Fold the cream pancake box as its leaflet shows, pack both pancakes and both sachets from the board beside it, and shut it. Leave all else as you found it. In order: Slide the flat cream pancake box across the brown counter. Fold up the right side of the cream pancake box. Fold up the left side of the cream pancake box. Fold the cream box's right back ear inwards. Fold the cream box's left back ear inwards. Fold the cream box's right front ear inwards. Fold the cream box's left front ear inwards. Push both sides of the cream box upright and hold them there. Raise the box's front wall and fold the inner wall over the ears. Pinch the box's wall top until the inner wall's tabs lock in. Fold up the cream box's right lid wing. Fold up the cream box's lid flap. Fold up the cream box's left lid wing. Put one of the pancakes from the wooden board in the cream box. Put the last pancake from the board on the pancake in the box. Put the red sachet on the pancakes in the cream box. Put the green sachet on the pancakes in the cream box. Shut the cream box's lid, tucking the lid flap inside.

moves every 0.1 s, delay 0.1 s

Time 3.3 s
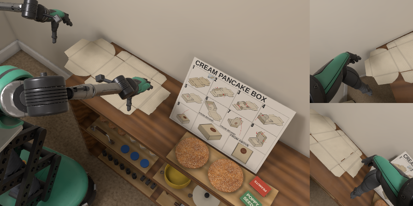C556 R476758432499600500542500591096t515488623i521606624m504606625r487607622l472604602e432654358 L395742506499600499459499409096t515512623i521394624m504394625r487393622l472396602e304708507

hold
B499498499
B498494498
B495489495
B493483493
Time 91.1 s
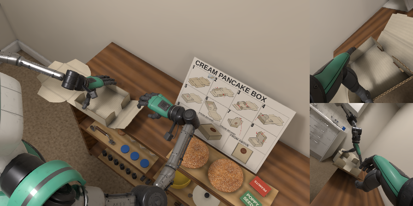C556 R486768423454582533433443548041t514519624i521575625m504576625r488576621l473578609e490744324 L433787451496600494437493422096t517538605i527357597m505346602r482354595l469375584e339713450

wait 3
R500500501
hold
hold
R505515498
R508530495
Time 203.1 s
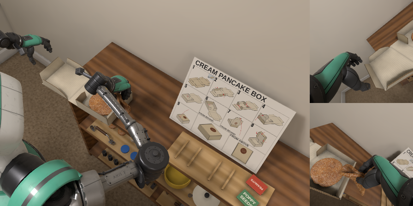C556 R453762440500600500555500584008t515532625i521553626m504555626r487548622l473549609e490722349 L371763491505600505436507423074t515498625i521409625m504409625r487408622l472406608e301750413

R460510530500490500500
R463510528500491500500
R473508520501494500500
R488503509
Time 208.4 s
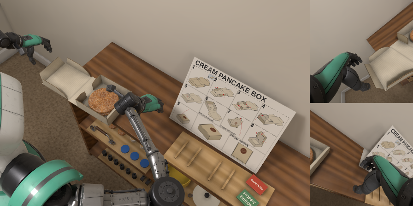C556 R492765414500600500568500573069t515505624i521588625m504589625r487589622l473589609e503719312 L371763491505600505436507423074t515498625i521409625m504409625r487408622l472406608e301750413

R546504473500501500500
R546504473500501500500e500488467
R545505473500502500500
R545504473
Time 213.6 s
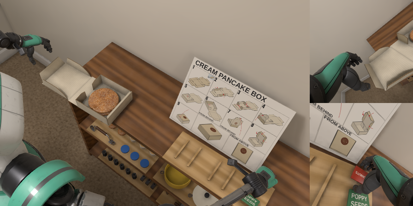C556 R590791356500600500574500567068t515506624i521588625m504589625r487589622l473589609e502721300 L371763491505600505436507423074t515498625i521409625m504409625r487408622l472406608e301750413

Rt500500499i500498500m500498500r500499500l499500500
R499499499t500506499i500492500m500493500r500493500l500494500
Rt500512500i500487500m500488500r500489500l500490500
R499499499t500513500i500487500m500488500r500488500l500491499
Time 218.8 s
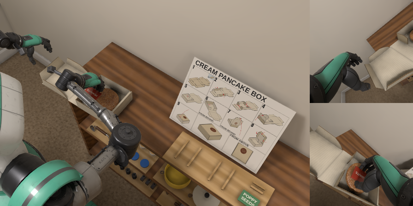C556 R427774451500600501556500583040t516519624i520573625m504574625r487572622l473571609e471729366 L371763491505600505436507423074t515498625i521409625m504409625r487408622l472406608e301750413

R501533499
R500526499
R500516500
hold
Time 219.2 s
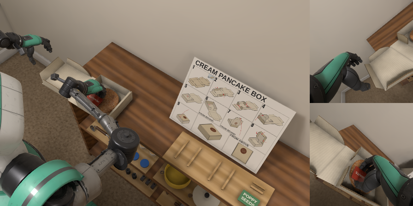C556 R427786451500600500556500583040t516519624i520573625m504574625r487572622l473571609e470734364 L371763491505600505436507423074t515498625i521409625m504409625r487408622l472406608e301750413

hold
Rt500512498i500492499m500495499r501498499l500498500
hold
hold
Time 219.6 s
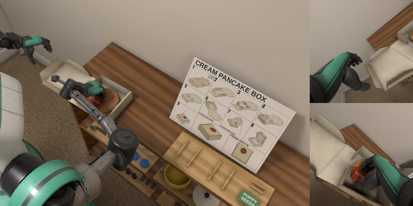C556 R427787451500600500556500583040t516519624i521573625m504574625r488572621l473570609e470734364 L371763491505600505436507423074t515498625i521409625m504409625r487408622l472406608e301750413

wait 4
Rr499500500
R500498500t500506500i500497500m501500500r500504501l500504501
Rt500496500i500507500m500508500r500509501l500513501
R500496499t500489500i500513500m500512500r500515500l500516501
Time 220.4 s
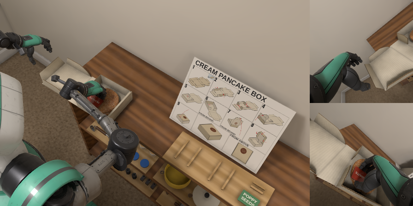C556 R427787451500600500556500583043t515518624i521575626m504576626r488575622l472575610e470734364 L371763491505600505436507423074t515498625i521409625m504409625r487408622l472406608e301750413

R500491499t500488500i500513500m500511500l500515499e502493502
R500484500i500508500
R501473499t500497500i500502500
R505466497r500501500
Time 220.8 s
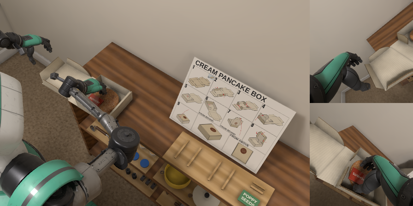C556 R427780450500600501556500583066t515506624i521587626m504587626r487587621l472589609e471730365 L371763491505600505436507423074t515498625i521409625m504409625r487408622l472406608e301749413

R519470489
R534478480e531490480
R543488474
R547495472
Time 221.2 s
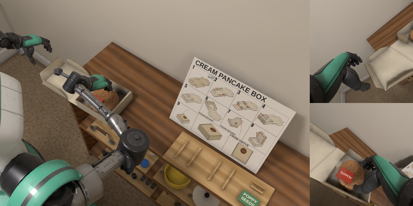C556 R440770443500600501556499583066t515507624i521587626m504587626r487587621l472589609e483727357 L371763491505600505436507423074t515498625i521409625m504409625r487408622l472406608e301750413

R548500471
R548500471e530495459
R547501471499501500500e527493457
R546501470e523493456
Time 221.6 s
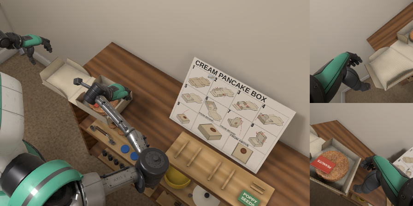C556 R460770430500600501556500583066t515507624i521587626m504587626r487587621l472589609e495725338 L371763491505600505436507423074t515498625i521409625m504409625r487408622l472406608e301750413

R546501469499502500500e519493454
R545502468500503500500e515493453
R545502467500503500500e512492453
R545502467499503500500e509490454
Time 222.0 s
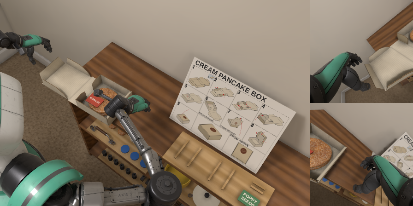C556 R479771416500600501559499581066t515507624i521587626m504587626r487587621l472589609e502722318 L371763491505600505436507423074t515498625i521409625m504409625r487408622l472406608e301750413

R545502467499503500500e505489455
R544501467500503500500e502488456
R544502467500503500500e500487457
R545502467500503500500
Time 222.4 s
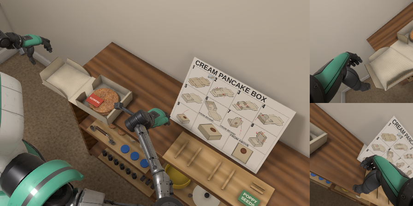C556 R496772404500600500562500579066t515507624i521587626m504587626r487587621l472589609e503718303 L371763491505600505436507423074t515498625i521409625m504409625r487408622l472406608e301749413

R545502467500503500500
R545503467500504500500
R545502467500504500500
R544502467500503500500
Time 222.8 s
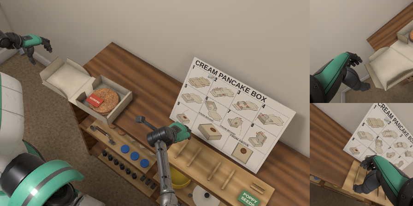C556 R518773388500600500566500575066t515507624i521587626m504587626r487587621l472589609e500712284 L371763491505600505436507423074t515498625i521409625m504409625r487408622l472406608e301750413

R544502467500503499500
R545501467500503499500
R545501467500503500500
R544502467500503500500
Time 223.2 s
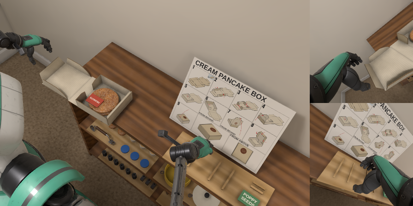C556 R537774373500600501569500572066t515507624i521587626m504587626r487587621l472589609e496708275 L371763491505600505436507423074t515498625i521409625m504409625r487408622l472406608e301750413

R544502467500503500500
R544502467500504500500
R544502467499504500500
R544502467499503499500
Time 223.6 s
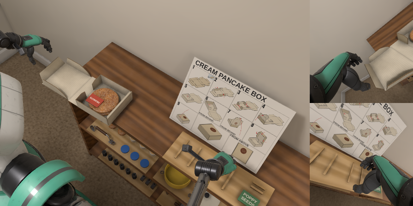C556 R556775359499600500573501568066t515507624i521587626m504587626r487587621l472589609e495706272 L371763491505600505436507423074t515498625i521409625m504409625r487408622l472406608e301750413

R545502468500503499500
R543502468500503500500
R539502471500503500500
R533501475500503499500
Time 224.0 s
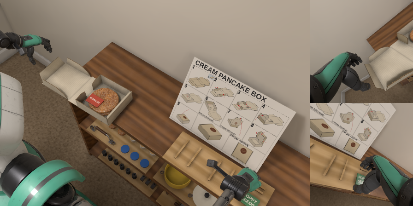C556 R572776347499600500575501566066t515507624i521587626m504587626r487587621l472589609e495707273 L371763491505600505436507423074t515498625i521409625m504409625r487408622l472406608e301750413

R519500486
R506500495
hold
hold
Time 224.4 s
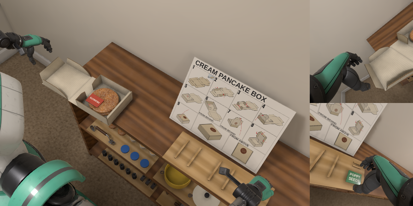C556 R579776341500600500577500564066t515507624i521587626m504587626r487587621l472589609e496708275 L371763491505600505436507423074t515498625i521409625m504409625r487408622l472406608e301750413

R500510499500493500500
R501521499500486500500
R502525499500486500500
R501524499500490500500e503507510
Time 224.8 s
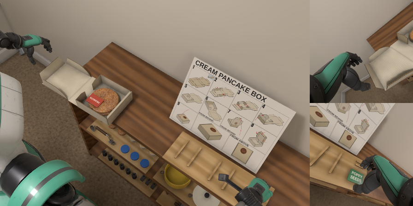C556 R579783341500600500566500575066t515507624i521587626m504587626r487587621l472589609e497711278 L371763491505600505436507423074t515498625i521409625m504409625r487408622l472406608e301750413

R500521499500495500500e502505508
R500515500e502504506
R499510500
R500503500
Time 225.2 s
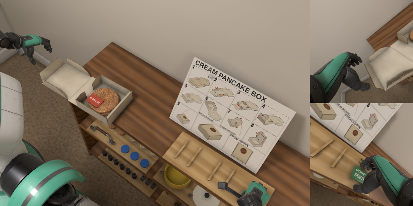C556 R579790341500600500563500578066t515507624i521587626m504587626r487587621l472589609e498713280 L371763491505600505436507423074t515498625i521409625m504409625r487408622l472406608e301749413

hold
hold
Rt500503500i500499500m500497500r500497500l500499500
Rt500509500i500493500m500492500r500491500l500493500
Rt500512500i500490500m500488500r500488500l500489500
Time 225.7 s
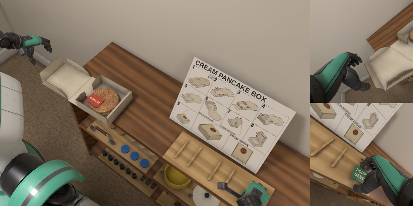C556 R579790341500600500563500578063t515508624i521586626m504585626r487586621l473588609e498713280 L371763491505600505436507423074t515498625i521409625m504409625r487408622l472406608e301749413

Rt500511500i500490500m500488500r500488500l500489500
Rt500510500i500489500m500494500r500495500l500490500
Rt499497500i500494500m500500499r500501500l500496500
Rt499502499i500499499m500498499r500499500l500496500
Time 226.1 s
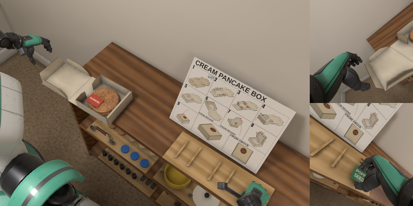C556 R579790341500600500563500578044t515516625i521575626m504575626r487575622l473573610e498713280 L371763491505600505436507423074t515498625i521409625m504409625r487408622l472406608e301749413

Rt500507499i500498499m500497499r500499500
Rt501514498i500496499m500496499
Rt501512498r500499500
R500498500t501512498i500494499m500494499r500498500l500499500
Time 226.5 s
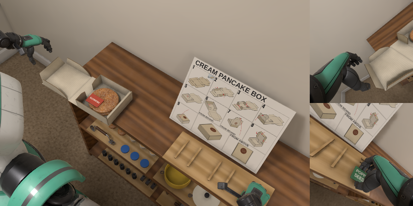C556 R579790341500600500563500578042t515518624i521575625m504575625r487574622l472571610e498713280 L371763491505600505436507423074t515498625i521409625m504409625r487408622l472406608e301749413

R500491500i500493499
R500482500t500510499
R499471500r500498500
R497463502
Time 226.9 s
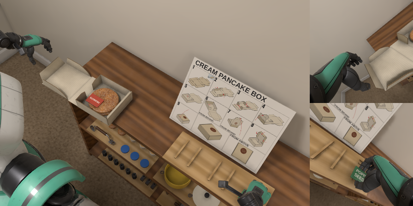C556 R579783341500600500563500578040t516518624i521574625m504573625r487573622l472571610e498710278 L371763491505600505436507423074t515498625i521409625m504409625r487408622l472406608e301749413

R487462510500499500500
R476467519
R467480526
R462493531500499501500
